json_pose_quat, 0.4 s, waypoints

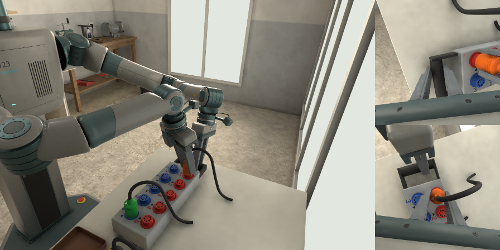R 690 142 94, 14 23 -96, 92 -40 3, 34. L 677 235 30, 0 -32 -95, 2 -95 32, 30. Camera 993 -406 587, -43 77 -48, 86 51 3
{"right": {"position": [0.690, 0.142, 0.094], "rotation": [0.059, -0.827, -0.546, -0.121], "gripper": 0.034}, "left": {"position": [0.677, 0.235, 0.030], "rotation": [0.161, 0.987, 0.011, 0.000], "gripper": 0.030}}

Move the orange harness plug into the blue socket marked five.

{"right": {"position": [0.690, 0.138, 0.106], "rotation": [0.071, -0.826, -0.548, -0.110], "gripper": 0.024}, "left": {"position": [0.676, 0.234, 0.030], "rotation": [0.160, 0.987, 0.011, 0.001], "gripper": 0.000}}
